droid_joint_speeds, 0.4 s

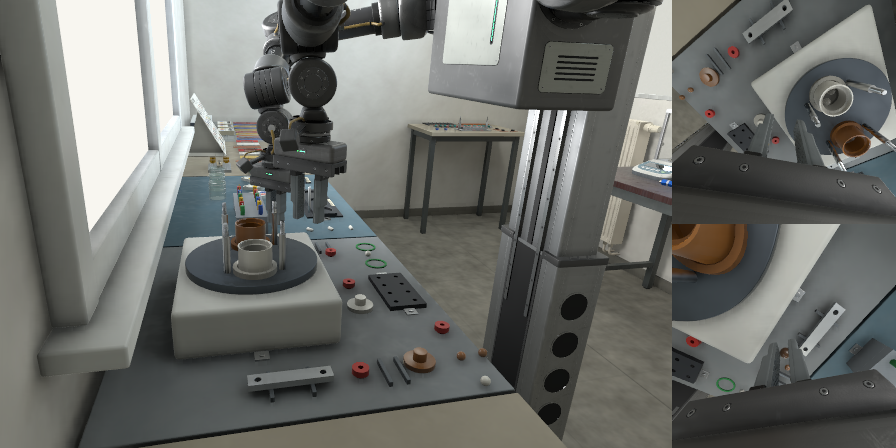R joints 81 23 -115 99 -62 -13 -63, 466 -182 112, 0 0 -100, 74 -67 0, 13. L joints 92 14 -110 111 -71 -6 54, 437 102 215, 0 0 -100, 73 -68 0, 29. Torso joints 893. Base. Camera 554 829 454, -21 -92 -33, -98 21 4

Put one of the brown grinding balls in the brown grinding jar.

[0.17, -0.44, 0.18, -0.33, -0.22, 0.30, 0.18, 0.92, -0.26, 0.12, -0.22, 0.57, 0.03, -0.55, 0.41, 0.73, 0.002, 0.000, 0.000, 0.000]
